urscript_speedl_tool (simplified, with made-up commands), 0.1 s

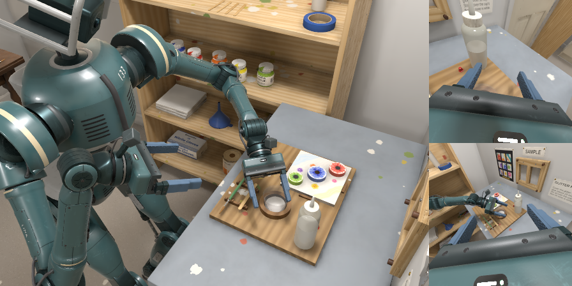R -83 556 548, 84 38 40, 44 -3 -90, 110. L 127 795 645, 18 45 -87, -98 5 -17, 78. Base. Camera 1726, -2 67 74, 100 3 0

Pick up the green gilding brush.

right: speedl(in_tool([0.000, 0.000, 0.000, 0.00, 0.00, 0.00]), a=5)
right: rq_move(0)
left: speedl(in_tool([-0.097, 0.168, -0.106, -0.92, -0.45, 0.61]), a=5)
left: rq_move(74)
set_base([0.000, 0.000, 0.00])
